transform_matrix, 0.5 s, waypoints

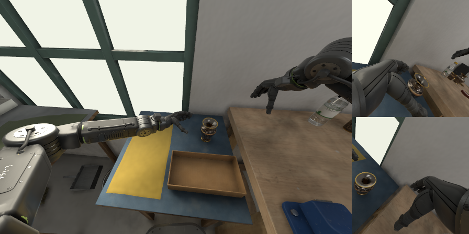R 478 -331 281, 0 0 -100, 100 0 0, 81, tips 13 -10 103, 18 89 104, 3 90 105, -11 90 102, -24 88 86. L 505 -78 156, -28 -93 -26, -96 29 0, 81, tips 13 17 100, 18 -95 101, 3 -96 102, -11 -96 99, -23 -92 83. Base. Camera 136 -4 541, 73 -3 -69, -4 -100 0
right matrix: -0.001 1.000 -0.002 0.478 1.000 0.001 0.000 -0.331 0.000 -0.002 -1.000 0.281; gripper: 0.081; thumb: 0.013 -0.010 0.103; index: 0.018 0.089 0.104; middle: 0.003 0.090 0.105; ring: -0.011 0.090 0.102; little: -0.024 0.088 0.086
left matrix: -0.069 -0.958 -0.277 0.505 -0.247 0.286 -0.926 -0.078 0.967 0.004 -0.256 0.156; gripper: 0.081; thumb: 0.013 0.017 0.100; index: 0.018 -0.095 0.101; middle: 0.003 -0.096 0.102; ring: -0.011 -0.096 0.099; little: -0.023 -0.092 0.083
base: 0.000 0.000 0.000

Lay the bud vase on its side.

right matrix: -0.001 1.000 -0.003 0.478 1.000 0.001 0.002 -0.332 0.002 -0.003 -1.000 0.280
left matrix: -0.069 -0.960 -0.272 0.553 -0.253 0.281 -0.926 -0.113 0.965 0.005 -0.263 0.128; thumb: 0.012 0.016 0.100; middle: 0.003 -0.095 0.102; ring: -0.011 -0.096 0.098; little: -0.024 -0.093 0.081
